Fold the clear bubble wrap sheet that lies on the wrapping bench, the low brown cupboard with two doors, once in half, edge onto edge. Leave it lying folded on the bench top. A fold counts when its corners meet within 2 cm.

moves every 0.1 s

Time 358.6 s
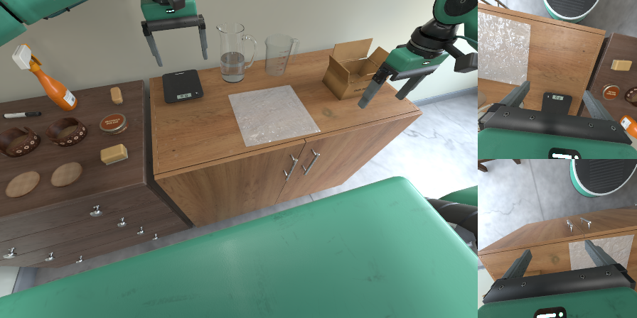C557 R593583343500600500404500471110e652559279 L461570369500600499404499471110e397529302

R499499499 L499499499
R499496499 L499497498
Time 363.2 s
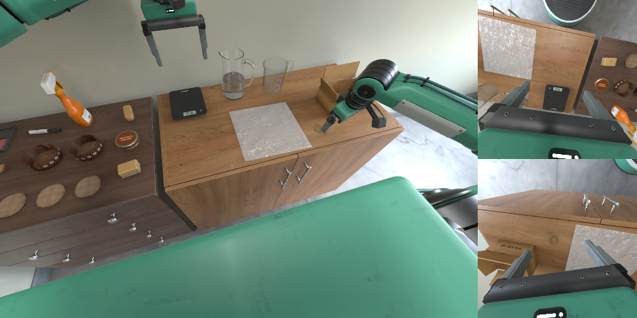C557 R586622363510595531416525451110e649577283 L461570369500600499404499472110e397529302

R477516509507489497500e493509513
R476515509507488496500e492511514
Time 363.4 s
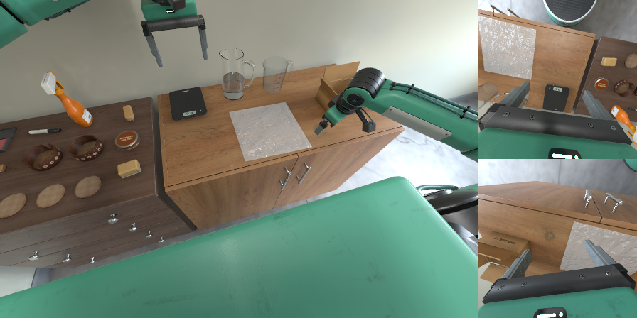C557 R581626365510593536421529446110e648578286 L461570368500600499404499472110e397529302

R475513508507487496500e491509515
R474512508507487496500e491507516
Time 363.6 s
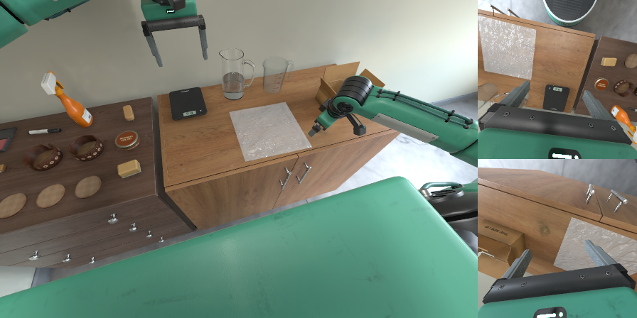C557 R576629368509590542428535440110e646580289 L461570368500600499404499472110e397529302

R473510507507487496500e491506516
R472509507507486496500e491503517
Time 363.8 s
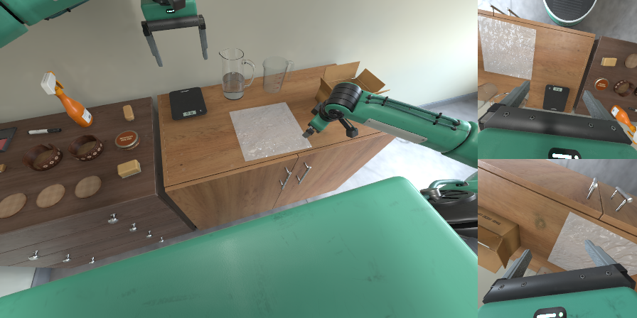C557 R570631370507588547435540436110e644581292 L461570368500600499404499472110e397529302

R472508505507486496500e491501517
R473506504507486496500e491498517
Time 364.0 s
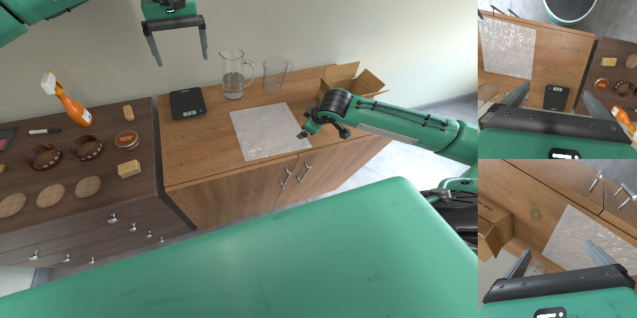C557 R565633371505585552443546432110e642581296 L461570368500600499404499472110e397529302

R473505503507485495500e491497517
R474504503507485495500e491497516
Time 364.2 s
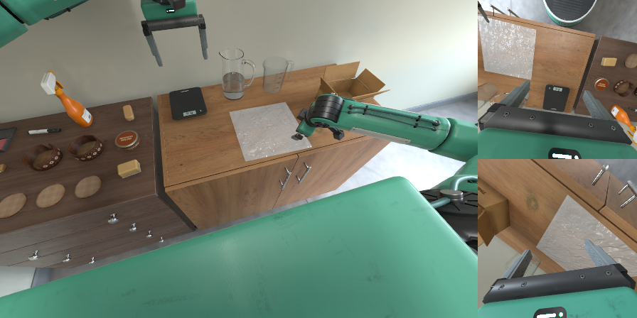C557 R559634372502582557452551428110e640580299 L461570368500600499404499472110e397529302

R475503502507486495500e491497516
R477502501507487495500e492495515
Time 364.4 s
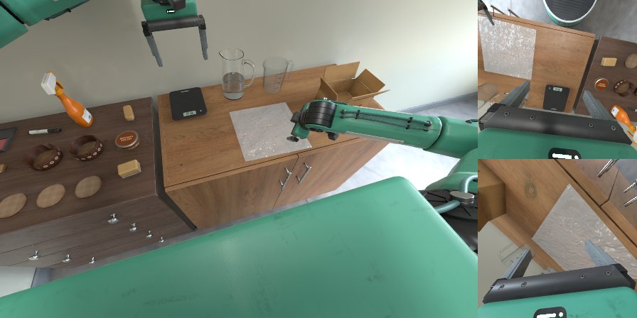C557 R554635373499579562462557427110e639580303 L461570368500600499404499472110e397529302

R479502500506487495500e492493515
R481501499506487495500e493492513
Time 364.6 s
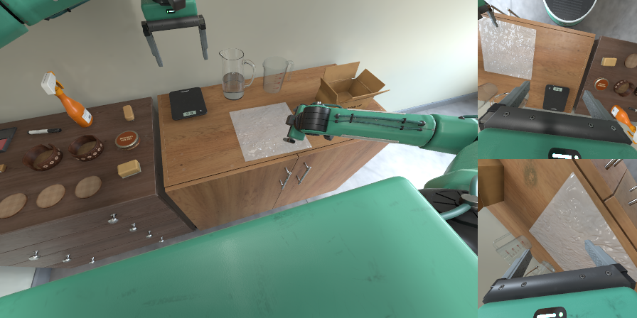C557 R549636373496576565472561426110e637578306 L461570368500600499404499472110e397529302

R482500498506487495500e493492512
R484500498506488495500e493491512
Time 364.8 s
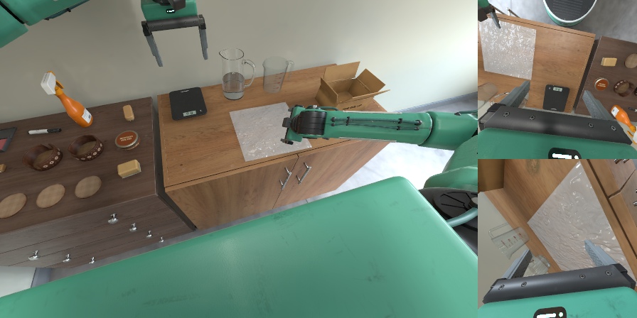C557 R545636373493573568481566427110e636576308 L461570368500600499404499472110e397529302

R485500498506489495500e493491512
R487500498505489495500e494491510
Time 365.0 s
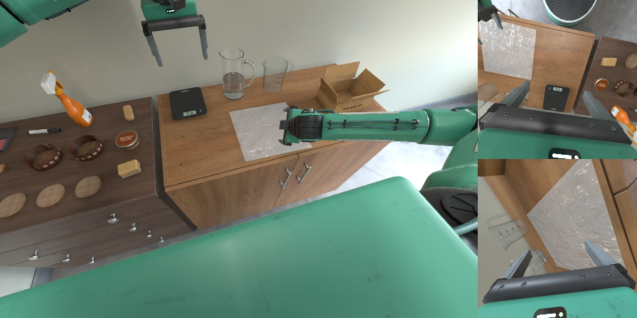C557 R542637373489570570490570429110e634574310 L461570368500600499404499472110e397529302

R490500497504490495500e495492508
R491500497504491495500e495490509
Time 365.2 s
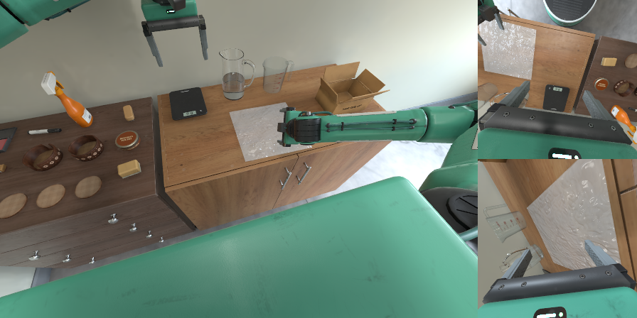C557 R540637373487569572498572431110e634572312 L461571368500600499404499472110e397529302

R492499497504492496500e495491508
R493499497503493496500e496492507
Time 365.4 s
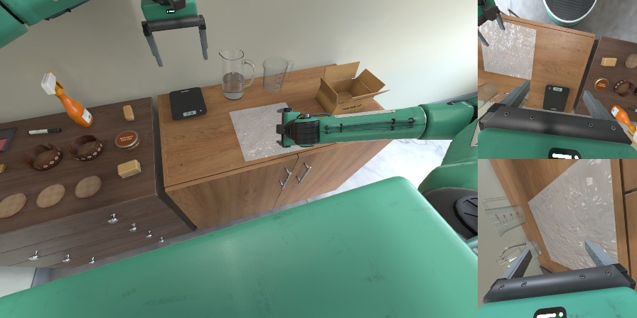C557 R538637373485567573504574433110e633570314 L461570368500600499404499472110e397529302

R495500497503494496500e496494506
R496499498503495497500e496495505
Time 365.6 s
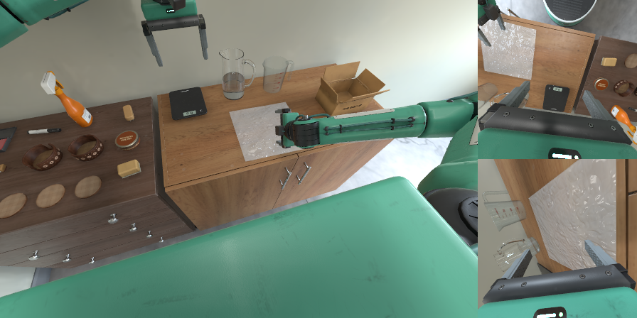C557 R537637372483566573510575435110e632569315 L461570368500600499404499472110e397529302

R497499498502496498500e499495503
R498499498501496498500
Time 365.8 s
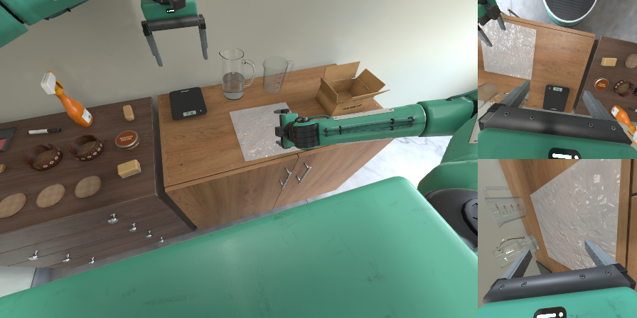C557 R537637372482565574513576436110e632568315 L461570368500600499404499472110e397529302

R498499498501497498500e498496503
hold
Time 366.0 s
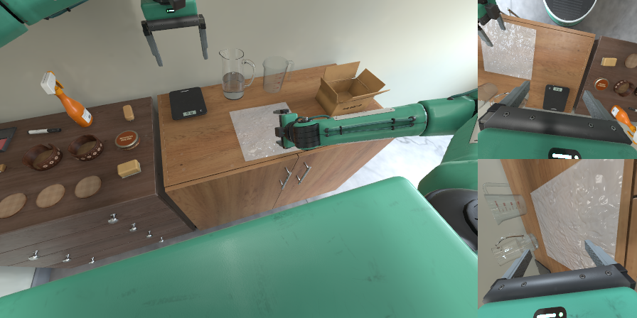C557 R537637372481565574516576437110e632567315 L461570368500600499404499472110e397529302

hold
hold
